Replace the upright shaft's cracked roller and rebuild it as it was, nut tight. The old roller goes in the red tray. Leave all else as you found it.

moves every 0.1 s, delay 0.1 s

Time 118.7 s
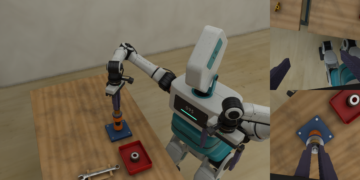C539 R476733501500600500450500413016e486685572 L583709403500600500435500576128e656657396

R499500500500543500500
R499500500500531500500e503495501
R499500500500517500500
hold
R501500500
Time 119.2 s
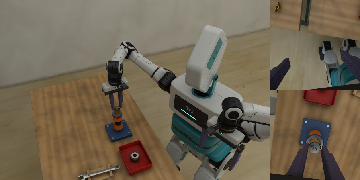C539 R475733501500600500410500456033e487683573 L583709403500600500435500576128e656657396

hold
hold
hold
R500500500500487500500
R500500500500473500500
R500500500500461500500
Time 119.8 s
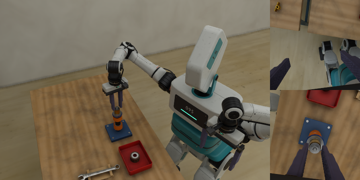C539 R476733501500600500418500443033e487684573 L583709403500600500435500576128e656657396

R500500500500451500500
R500500500500447500500e498503499
R500500500500446500500
R500500500499446500500
R499501500499446500500e499504501
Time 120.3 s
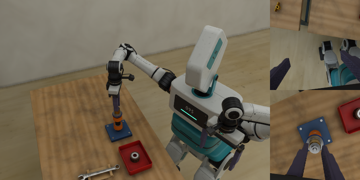C539 R476733501500600500498500400033e485686572 L583709403500600500435500576128e656657396

R500500500500446500500
R500500500500446500500
R500500500500446500500
R500500500500446500500e499501499
R500500500500446500500
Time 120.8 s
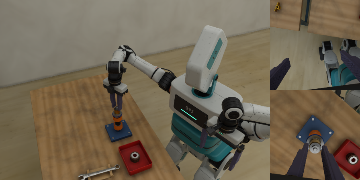C539 R476733501500600500585500447033e484688572 L583709403500600500435500576128e656657396

R500500500500446500500
R500500500500446500500e499503500
R500500500500446500500
R500500500500446500500
R500500500500446500500e499502500
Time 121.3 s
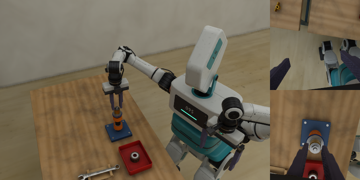C539 R476733501500600500593500537033e483690571 L583710403500600500435500576128e656657396

R500500500500446499500
R500500500500447499500
R500501500500456500500
R500500500500468500500
R500500500500482500500e501498501
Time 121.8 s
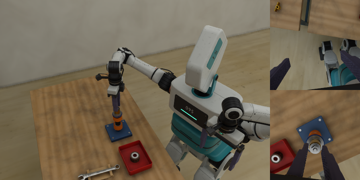C539 R476733501500600500516500599033e482692571 L583709403500600500435500576128e656656396

hold
hold
R500500500500501500475
hold
R500500500500500500500
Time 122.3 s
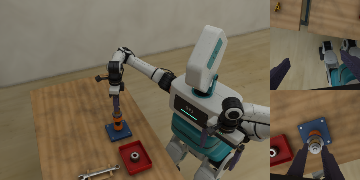C539 R476733501500600500506500600033e482691571 L583709403500600500435500576128e656656396

hold
hold
hold
R500500500500502500500
R500500500500511500500
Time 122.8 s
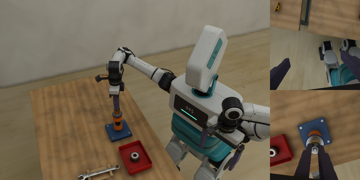C539 R476733501500600500507500600016e482691571 L583709403500600500435500576128e656656396

R500500500500522500500
R500500500500534500500
R500500500500543500500
R500500500500547500500e502496501
R500500500500548500500
